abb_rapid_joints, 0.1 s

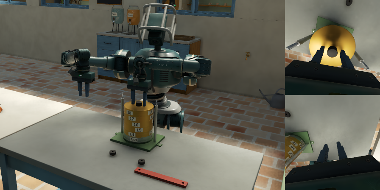R joints 104 64 -84 108 101 -105 51, 414 -308 220, 1 -1 -100, -9 -100 0, 28. L joints 107 14 -91 93 106 -92 70, 415 -9 206, 0 0 -100, -17 -99 0, 51. Torso joints 384. Base. Camera 1784 342 727, -92 -22 -32, -24 97 3
T_ROB_R: MoveAbsJ [103.7,64.4,-84.4,108.5,101.0,-104.9,50.8], vmax, fine, tool0;
T_ROB_R: g_MoveTo 28.0;
T_ROB_L: MoveAbsJ [106.9,13.7,-90.9,93.5,106.4,-91.9,70.2], vmax, fine, tool0;
T_ROB_L: g_MoveTo 51.0;
Set_torso [384.0];
Set_base [0.0,0.0,0.0];

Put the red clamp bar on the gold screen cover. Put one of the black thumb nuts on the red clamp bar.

T_ROB_L: MoveAbsJ [107.4,13.7,-91.0,93.3,106.8,-91.9,70.1], vmax, fine, tool0;
Set_base [-0.2,0.0,0.0];
